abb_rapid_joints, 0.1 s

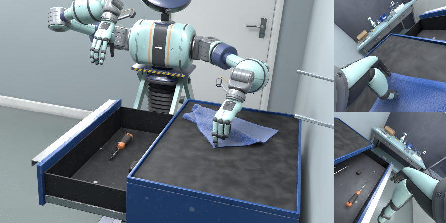R joints 112 33 -76 108 -102 99 -108, 516 -89 342, 0 0 -100, 100 0 0, 96, tips 15 -12 123, 21 106 124, 4 106 125, -13 107 122. L joints 87 48 -71 59 82 -66 -4, 714 410 178, 1 0 -100, -97 23 -1, 29, tips 15 -17 124, 15 -78 125, 7 -43 74, -10 -40 66. Torso joints 324. Camera 1979 574 779, -89 -25 -38, -29 96 6
T_ROB_R: MoveAbsJ [111.6,33.0,-76.1,107.6,-101.6,98.8,-107.9], vmax, fine, tool0;
T_ROB_R: g_MoveTo 96.0;
T_ROB_R: Set_thumb [14.9,-12.0,123.1];
T_ROB_R: Set_index [21.1,105.6,124.2];
T_ROB_R: Set_middle [3.9,106.3,125.3];
T_ROB_R: Set_ring [-12.6,106.7,121.6];
T_ROB_L: MoveAbsJ [87.0,48.4,-70.6,59.1,81.6,-65.6,-4.2], vmax, fine, tool0;
T_ROB_L: g_MoveTo 28.8;
T_ROB_L: Set_thumb [14.8,-16.7,124.2];
T_ROB_L: Set_index [14.9,-77.6,125.1];
T_ROB_L: Set_middle [6.6,-43.4,74.0];
T_ROB_L: Set_ring [-10.3,-40.5,65.7];
Set_torso [323.7];

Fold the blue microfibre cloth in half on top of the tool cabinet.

T_ROB_R: MoveAbsJ [111.6,32.9,-76.1,107.5,-101.6,98.8,-107.9], vmax, fine, tool0;
T_ROB_L: MoveAbsJ [86.9,48.1,-70.6,58.7,81.7,-65.6,-4.4], vmax, fine, tool0;
T_ROB_L: g_MoveTo 28.9;
T_ROB_L: Set_thumb [14.9,-17.5,124.2];
T_ROB_L: Set_index [14.9,-77.4,125.1];
T_ROB_L: Set_middle [6.6,-43.4,74.1];
T_ROB_L: Set_ring [-10.3,-40.5,65.8];
